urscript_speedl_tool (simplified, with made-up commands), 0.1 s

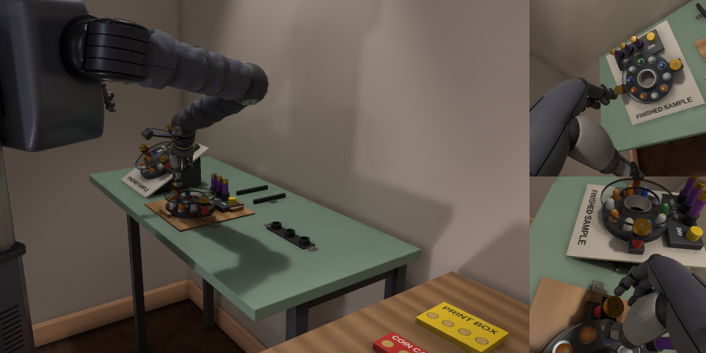R -263 455 1453, 0 100 -1, -30 1 95, 21, tips 15 22 124, 15 72 126, 6 43 73, -11 41 64, -22 40 58. L -517 252 1526, 0 100 0, -66 1 -76, 96, tips 15 12 123, 21 -106 124, 4 -106 125, -13 -107 122, -28 -104 102. Base. Camera 526, 0 29 96, 100 -1 0

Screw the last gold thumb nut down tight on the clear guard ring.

right: speedl(in_tool([-0.001, -0.003, -0.001, 0.01, -0.03, -0.94]), a=5)
right: rq_move(199)
right: set_thumb([0.000, 0.000, 0.000])
right: set_index([0.000, 0.000, 0.000])
right: set_middle([0.000, 0.000, 0.000])
right: set_ring([0.000, 0.000, 0.000])
right: set_little([0.000, 0.000, 0.000])
left: speedl(in_tool([0.000, 0.000, 0.000, 0.00, 0.00, 0.00]), a=5)
left: rq_move(0)
left: set_thumb([0.000, 0.000, 0.000])
left: set_index([0.000, 0.000, 0.000])
left: set_middle([0.000, 0.000, 0.000])
left: set_ring([0.000, 0.000, 0.000])
left: set_little([0.000, 0.000, 0.000])
set_base([0.000, 0.000, 0.00])
